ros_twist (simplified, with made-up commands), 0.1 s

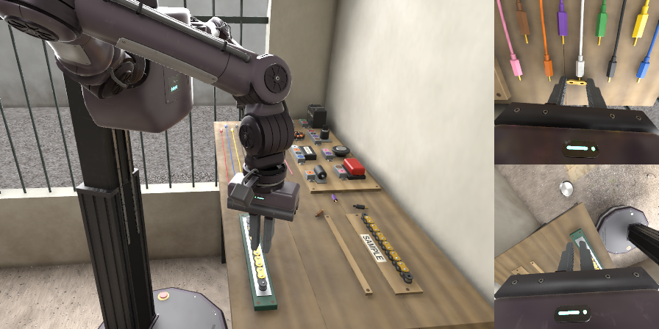R 424 -337 193, 0 0 -100, -100 9 0, 10. L 130 778 15, 0 0 -100, -96 -29 0, 34. Base. Camera 514 -845 596, -21 88 -44, 97 24 2

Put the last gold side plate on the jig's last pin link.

right_twist: {linear: {x: 0.000, y: 0.000, z: 0.000}, angular: {x: 0.00, y: 0.00, z: 0.00}}
right_gripper: {position: 0.010}
left_twist: {linear: {x: 0.004, y: 0.004, z: 0.108}, angular: {x: 0.00, y: 0.00, z: 0.00}}
left_gripper: {position: 0.031}
cmd_vel: {linear: {x: 0.000, y: 0.000}, angular: {z: 0.00}}
